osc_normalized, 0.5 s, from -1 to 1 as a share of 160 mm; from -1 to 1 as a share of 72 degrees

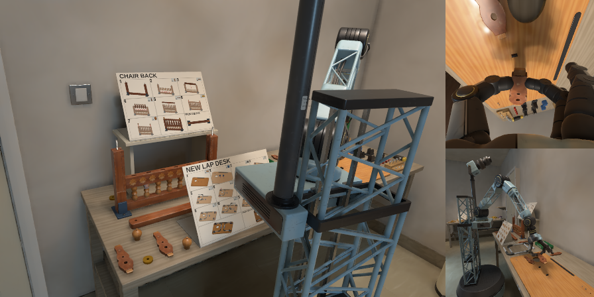R 580 -614 860, 21 -27 -94, 98 3 21, 20, tips 0 -24 157, 30 98 175, 0 19 159, -30 98 175. Base. Camera -628 640 1469, 85 -38 -35, -39 -92 6

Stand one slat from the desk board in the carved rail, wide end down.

[0.255, 0.565, 0.391, 0.049, -0.091, -0.098, 0.93, 0.000, 0.000, 0.000, 0.000, -0.013, 0.004, 0.000, 0.000, 0.000, 0.000, -0.018, 0.012, 0.000, 0.000, 0.000]
